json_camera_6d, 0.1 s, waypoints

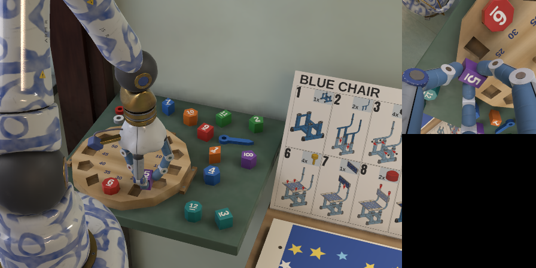R -108 84 1305, 2 77 64, 15 -63 76, 21, tips 0 -17 146, 17 10 146, -16 9 146. Base. Camera 935, 0 -79 -62
{"arm": {"position": [-0.108, 0.084, 1.305], "rotation": [-0.988, -0.086, 0.130, 0.155, -0.633, 0.758], "gripper": 0.021, "thumb": [0.000, -0.017, 0.146], "index": [0.017, 0.010, 0.146], "middle": [-0.016, 0.009, 0.146]}, "base": [0.000, 0.000, 0.000]}

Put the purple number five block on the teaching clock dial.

{"arm": {"position": [-0.131, 0.084, 1.307], "rotation": [-0.949, -0.192, 0.250, 0.315, -0.609, 0.728], "gripper": 0.006, "thumb": [0.000, -0.014, 0.145], "index": [0.013, 0.007, 0.144], "middle": [-0.010, 0.006, 0.144]}, "base": [0.000, 0.000, 0.000]}
